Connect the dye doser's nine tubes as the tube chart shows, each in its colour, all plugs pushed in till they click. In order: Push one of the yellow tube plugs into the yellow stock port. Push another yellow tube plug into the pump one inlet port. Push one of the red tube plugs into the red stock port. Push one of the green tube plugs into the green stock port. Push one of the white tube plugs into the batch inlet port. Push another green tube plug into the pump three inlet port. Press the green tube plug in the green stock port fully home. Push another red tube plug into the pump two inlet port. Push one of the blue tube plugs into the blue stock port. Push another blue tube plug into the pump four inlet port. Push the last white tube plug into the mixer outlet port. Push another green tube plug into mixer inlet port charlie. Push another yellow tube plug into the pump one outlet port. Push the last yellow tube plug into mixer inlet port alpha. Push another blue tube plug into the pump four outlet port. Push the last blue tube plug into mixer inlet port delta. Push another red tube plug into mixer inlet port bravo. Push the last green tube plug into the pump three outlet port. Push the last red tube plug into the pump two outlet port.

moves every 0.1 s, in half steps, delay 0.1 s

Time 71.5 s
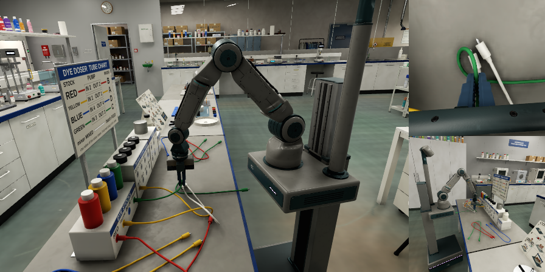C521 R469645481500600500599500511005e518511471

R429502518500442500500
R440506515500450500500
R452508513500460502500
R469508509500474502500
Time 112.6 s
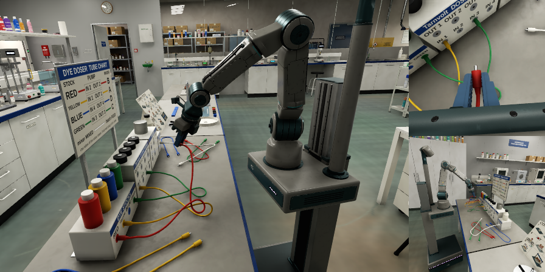C521 R469596476460588525552499586013e566494453

R447562526500474502500
R449566524498474500500
R449568522498474500500
R452572519498474500500
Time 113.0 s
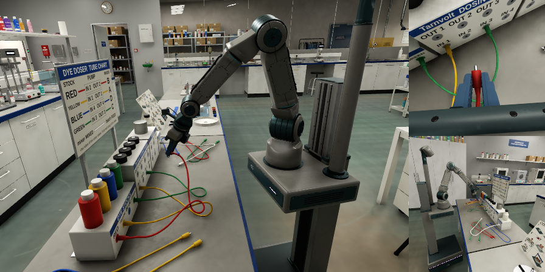C521 R458609482457589517535499594013e549496459

R452580515498474500500
R454584513498472498500
R448594512498470498500
R443602510498468500500
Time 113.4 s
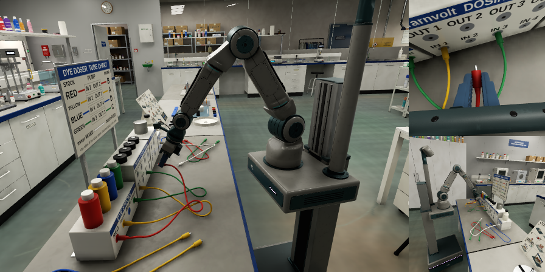C521 R449625485455589508517499599013e531501471

R443592506498474500500
R449566502498482500500
R468534500
R488514499
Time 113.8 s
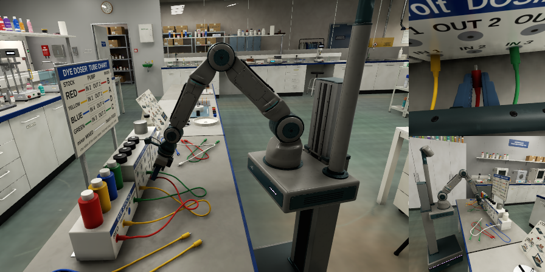C521 R438641487455589501500500600013e514513485

R500504500
hold
hold
R490502499499500508500
